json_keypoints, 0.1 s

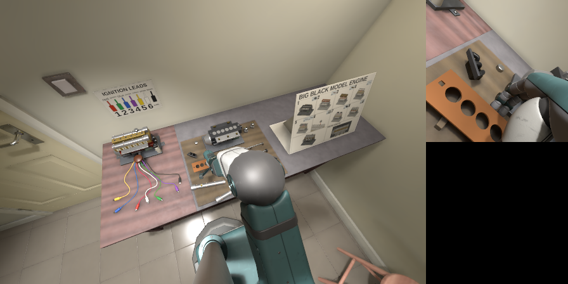R 47 548 915, 0 2 -100, 1 100 2, 55, tips 15 11 124, 24 81 125, 7 81 125. Base. Head 71 60. Camera -38 236 1709, 17 47 -87, 94 -33 0
{"arm": {"points": [46.9, 545.7, 1035.0, 46.5, 510.7, 914.3, 46.9, 585.5, 915.8], "thumb": [15.3, 10.9, 124.4], "index": [23.8, 81.0, 125.2], "middle": [6.8, 80.6, 125.4]}, "base": [0.0, 0.0, 0.000], "head": [1.231, 1.046]}

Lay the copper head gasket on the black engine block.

{"arm": {"points": [46.9, 549.8, 1068.5, 46.6, 516.0, 947.8, 47.2, 588.3, 949.2], "thumb": [15.2, 12.4, 124.4], "index": [23.8, 80.6, 125.2], "middle": [6.7, 79.3, 125.3]}, "base": [-0.2, 0.0, 0.000], "head": [1.228, 1.046]}
